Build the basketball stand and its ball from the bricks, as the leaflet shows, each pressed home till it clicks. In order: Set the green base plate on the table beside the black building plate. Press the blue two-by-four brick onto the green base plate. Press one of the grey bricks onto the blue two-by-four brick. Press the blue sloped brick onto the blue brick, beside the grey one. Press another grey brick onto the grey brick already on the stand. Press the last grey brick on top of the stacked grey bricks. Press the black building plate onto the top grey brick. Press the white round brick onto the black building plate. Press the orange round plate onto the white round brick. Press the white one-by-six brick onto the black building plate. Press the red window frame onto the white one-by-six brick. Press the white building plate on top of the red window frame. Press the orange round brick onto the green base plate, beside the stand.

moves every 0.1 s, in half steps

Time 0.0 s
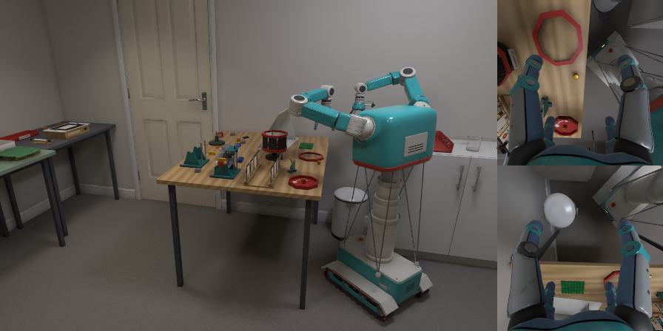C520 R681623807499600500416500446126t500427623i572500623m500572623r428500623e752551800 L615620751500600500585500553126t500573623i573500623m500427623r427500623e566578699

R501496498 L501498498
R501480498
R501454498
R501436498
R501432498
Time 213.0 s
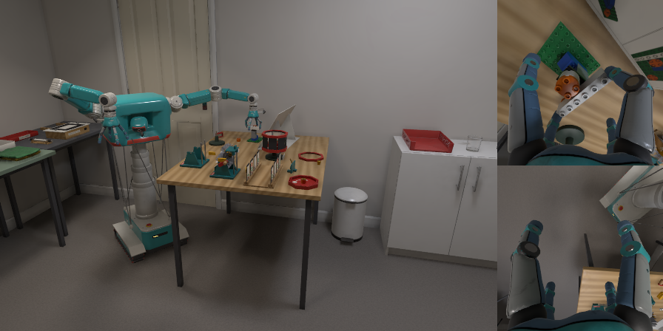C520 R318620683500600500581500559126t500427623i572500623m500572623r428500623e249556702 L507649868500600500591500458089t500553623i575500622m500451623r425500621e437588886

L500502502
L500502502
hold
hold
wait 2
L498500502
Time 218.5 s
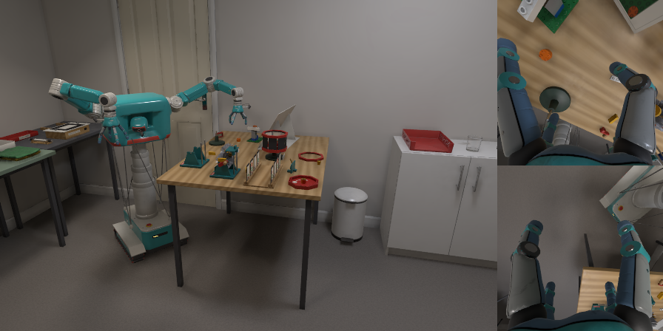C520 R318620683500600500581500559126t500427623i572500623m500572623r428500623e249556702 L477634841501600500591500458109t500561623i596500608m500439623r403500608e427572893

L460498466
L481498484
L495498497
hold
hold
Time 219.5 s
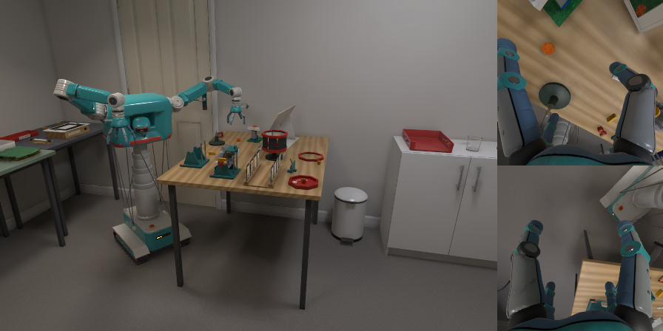C520 R334620678500600500576500565126t500427623i572500623m500572623r428500623e260556694 L476634846500600500594500466109t500561623i596500608m500439623r403500608e426571896

R504498499 B539504559
B544505564
B549507563
B551508561
R502500501 B551509560
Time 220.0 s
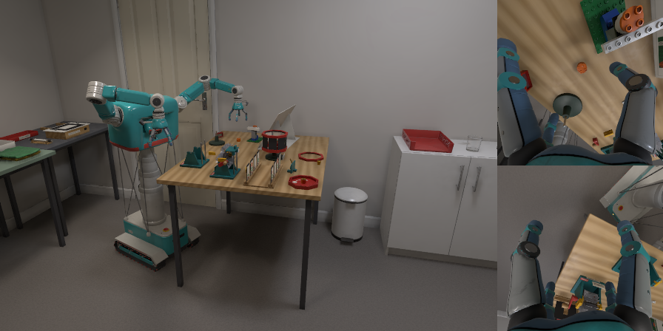C520 R391620673500600500554500584126t500427623i572500623m500572623r428500623e313556667 L478635874500600500600500496109t500561623i596500608m500439623r403500608e416571907

B549511554
B546513547
B541514541
B535515532
L500498500 B527517521
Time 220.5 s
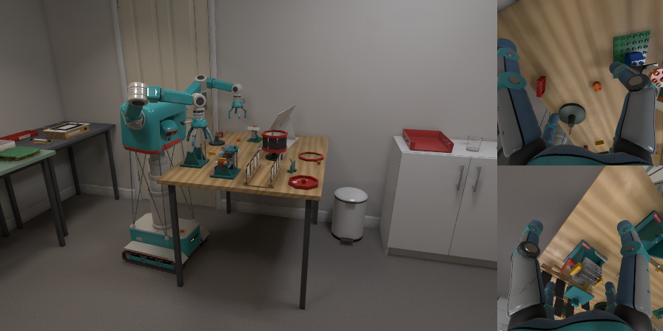C520 R439620678500600500533500595126t500427623i572500623m500572623r428500623e367556654 L476635894500600500598500519109t500561623i596500608m500439623r403500608e407571912

R497496500 B519518509
L499496501 B510520496
hold
R493496498 L496496498500502500500
hold
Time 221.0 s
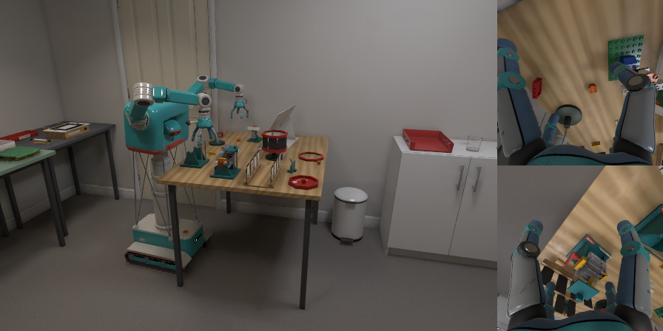C520 R442620676500600500533500595126t500427623i572500623m500572623r428500623e375556652 L481634893500600500598500518109t500561623i596500608m500439623r403500608e411572911

R500498503
L499498501
hold
hold
hold
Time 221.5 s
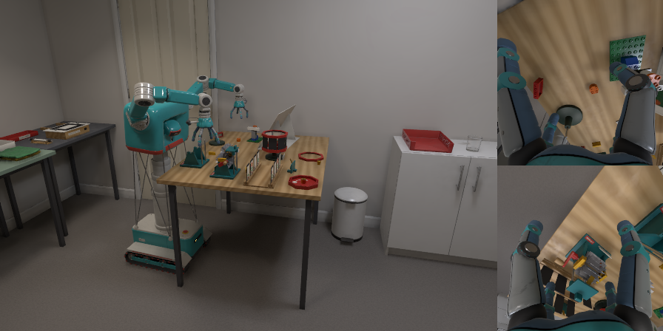C520 R443620677500600500532500595126t500427623i572500623m500572623r428500623e375556652 L480635894500600500598500519109t500561623i596500608m500439623r403500608e410572911

hold
hold
L477512502500492500500t500494500m500506500 B500500500
L453526506500484500500t500488500m500512500
L429538509500476500500m500512500
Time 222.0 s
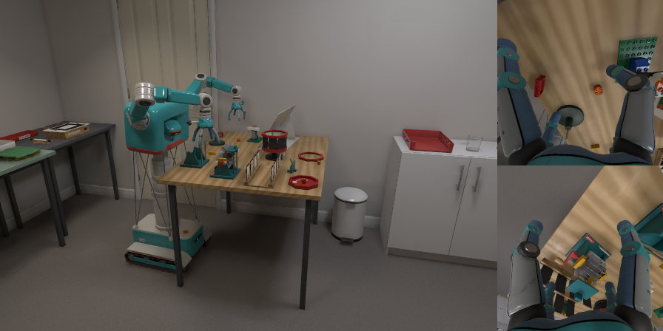C520 R443620677500600500532500595126t500427623i572500623m500572623r428500623e376556652 L473639894500600500596500527094t500553623i596500608m500446623r403500608e406567911

L415546511500470500500t500492500m500505500
L412550511500468500500t500498500
L413552510500468500500t500500501i499500501m500511500r501500501
L411554510500468500500t500504500i500500501m500503500r501500500
L412550511500470500500t500499500r501500500
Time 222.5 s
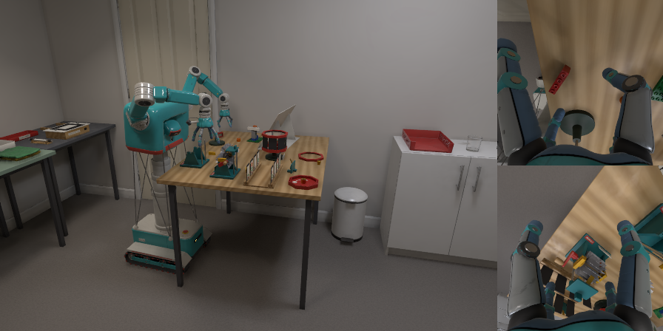C520 R443620677500600500532500595126t500427623i572500623m500572623r428500623e376556652 L449654897500600500584500555083t500551623i597500608m500455623r405500609e394554905

L426542509500474500500t500491499i498500502m500511499r501500501
L443532507500480500500t500497500i499500500m500498500r499500499
L469518505500490500500i501500499
L489504502500496500500i503500497
Li502500498r499500499
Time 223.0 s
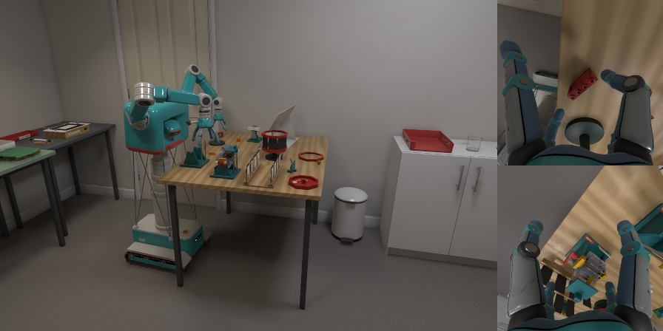C520 R443620677500600500532500595126t500427623i572500623m500572623r428500623e376556652 L439660898500600500576500565081t500547623i594500611m500453623r407500611e392551902

L500496500i503500497r498500498
Li502500498r498500498
Li502500498
hold
L503498500r498500498
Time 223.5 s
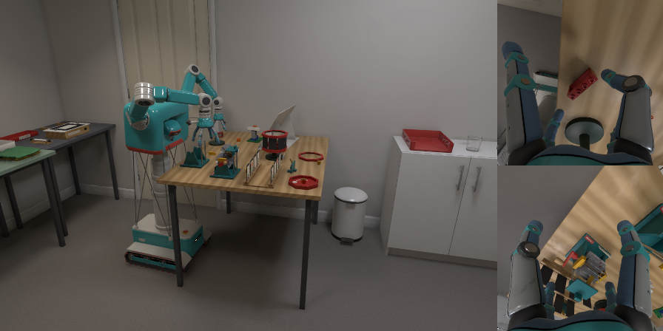C520 R443620677500600500532500595126t500427623i572500623m500572623r428500623e376556652 L439660898500600500576500565082t500548623i593500612m500452623r408500612e392551902

Li502500498r498500498
Lr498500498
Li502500498
Li504500496
L499502499
L500510497500498500500e505510509
L502520496
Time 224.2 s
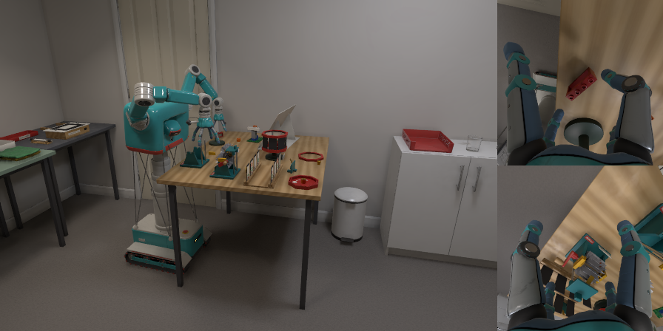C520 R443620677500600500532500595126t500427623i572500623m500572623r428500623e376556652 L439661898500600500576500565082t500548623i592500612m500452623r410500614e393552903

L500530497500498500500
L497530500
L499526501
L499518501
hold
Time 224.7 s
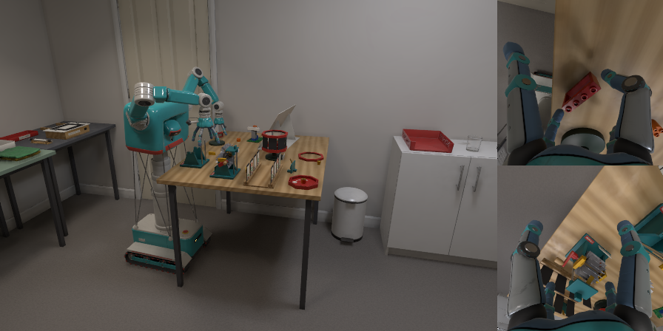C520 R443620677500600500532500595126t500427623i572500623m500572623r428500623e376556652 L440668898500600500575500566082t500548623i592500612m500452623r410500614e398556906

hold
hold
hold
Lt500496500m500504500r494500495
Lt500488500m500512500
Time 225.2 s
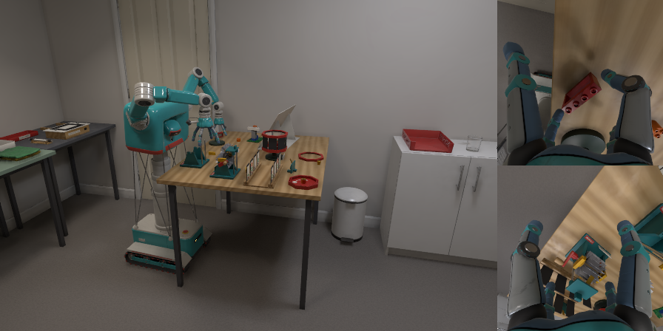C520 R443620677500600500532500595126t500427623i572500623m500572623r428500623e376556652 L440669898500600500575500566081t500547623i592500612m500453623r409500613e398556906

hold
Lt500495500m500505500
Lt500492498i503500497m500512498r499500499
Lt500483495i501500499m500525492r502500502
Lt500473490i499500501m500537484r505500504
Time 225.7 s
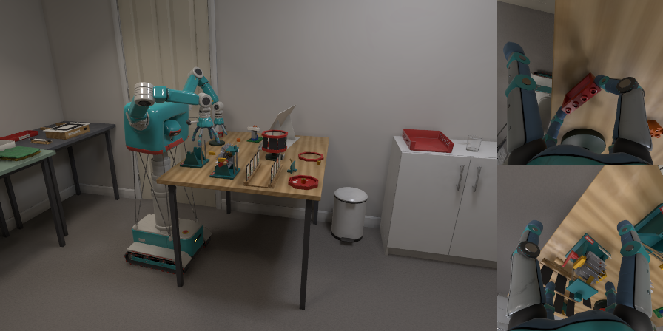C520 R443620677500600500532500595126t500427623i572500623m500572623r428500623e376556652 L440668898500600500575500566059t500536623i592500613m500464623r405500609e398556906

Lt500473490i497500503m500537483r507500506
Li496500503r506500505
Lt500475491i496500503m500534485r505500504
Lt500477491i496500502m500533486r505500503
Lt500478492i497500502m500531487
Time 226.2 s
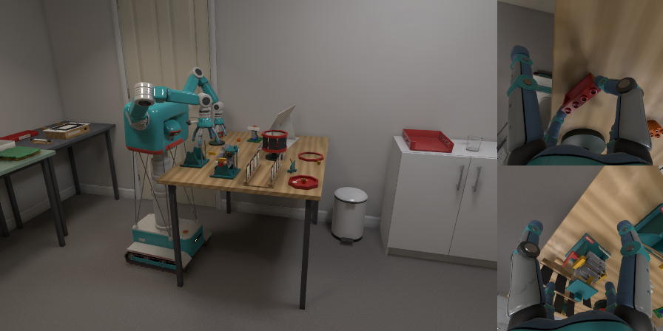C520 R443620677500600500532500595126t500427623i572500623m500572623r428500623e376556652 L440668898500600500575500566057t500535623i587500616m500464623r413500616e398556906

Lm500530488r502500502
L500492500t500479493i496500503m500530489r505500503
L501468499500504500500i496500502r506500503
L509440495500512500500i498500501m500529489r504500502
L540428481500526500500t500480493i501500499r503500502
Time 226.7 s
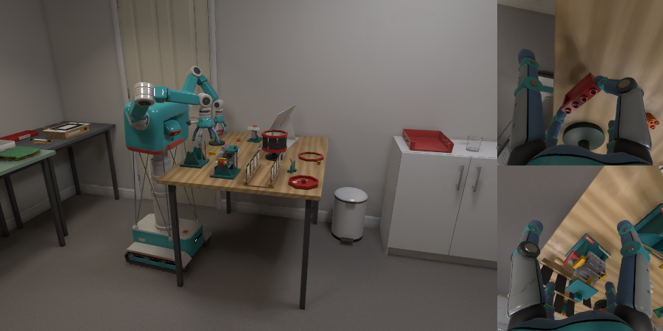C520 R443620677500600500532500595126t500427623i572500623m500572623r428500623e376556652 L440662897500600500578500563057t500535623i581500620m500464623r420500620e394553904

L572428468500538500500r504500502
L586432460500542500500
L589432458500542500500r501500500
L589432458500542500500r501500500
L592438458499542501500
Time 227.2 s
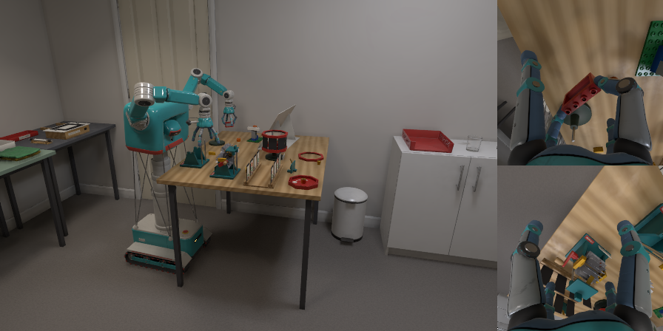C520 R443620677500600500532500595126t500427623i572500623m500572623r428500623e376556652 L463643887500600501596500529057t500535623i580500621m500464623r423500621e400560908

L596448456497544500500r502500501
L599456456499544499500
L600464455500542500500e609622496
L602472454500542500500e616606468
L603478449500544500500
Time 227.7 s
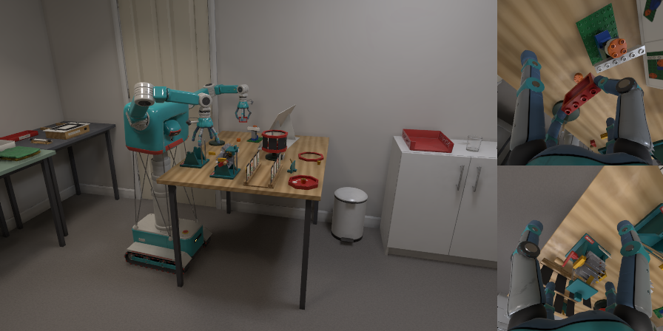C520 R443620677500600500532500595126t500427623i572500623m500572623r428500623e376556652 L491632875500600499599500488057t500535623i580500620m500464623r425500622e427588908

L598486452501542501500
L569512465503536500500
L537534481501530499500
L513528496500518497500
hold
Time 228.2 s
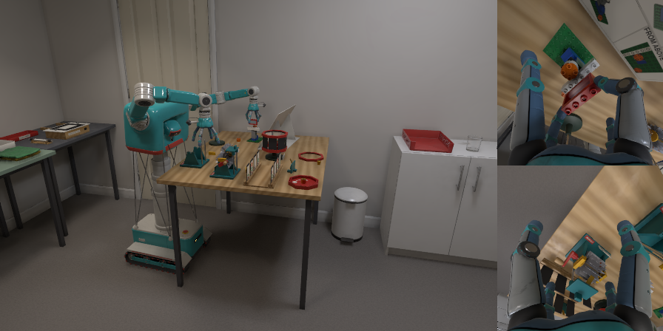C520 R443620677500600500532500595126t500427623i572500623m500572623r428500623e375556652 L507636867500600500591500459057t500535623i580500620m500464623r425500622e443598897

hold
hold
hold
hold
L494498500
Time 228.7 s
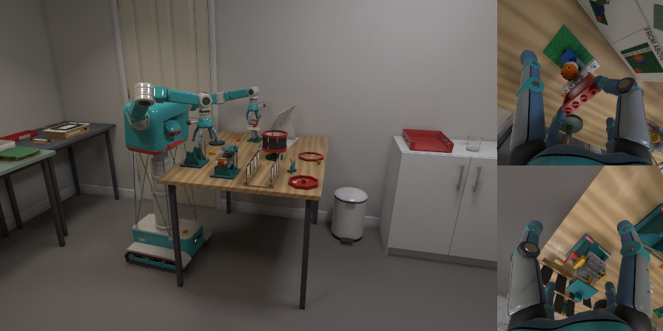C520 R443620677500600500532500595126t500427623i572500623m500572623r428500623e376556652 L507636867500600500591500458057t500535623i580500620m500464623r425500622e443598897

hold
hold
hold
L501502501
L503506503
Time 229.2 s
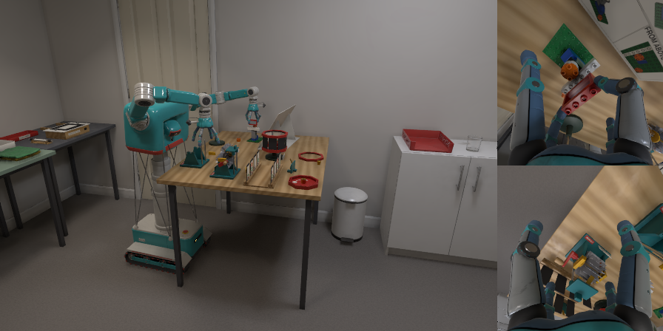C520 R443620677500600500532500595126t500427623i572500623m500572623r428500623e376556652 L507636867500600500591500459057t500535623i580500620m500464623r425500622e442598897

L503510503
L501510501500502500500
L501508504
L501508504
L500506503
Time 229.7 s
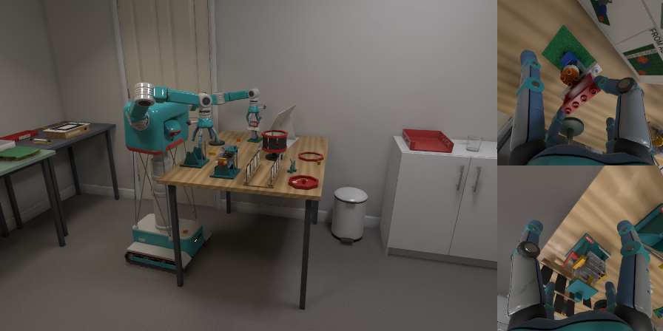C520 R443620677500600500532500595126t500427623i572500623m500572623r428500623e376556652 L508639868500600500591500458057t500535623i580500620m500464623r425500622e442599897

L499504501
L499502501
L499502501
hold
L500500500
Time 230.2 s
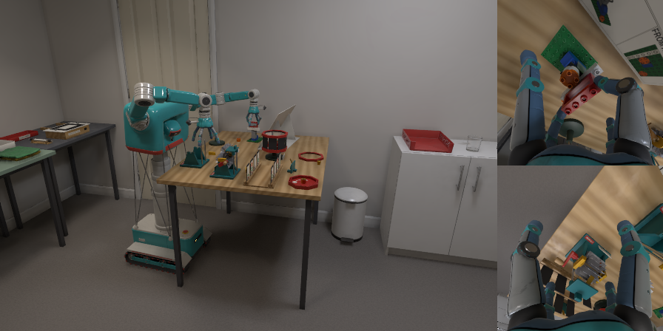C520 R443620677500600500532500595126t500427623i572500623m500572623r428500623e376556652 L508641868500600500591500458057t500535623i581500620m500464623r425500622e442599897

hold
L499500501
hold
L496500501
L497500500
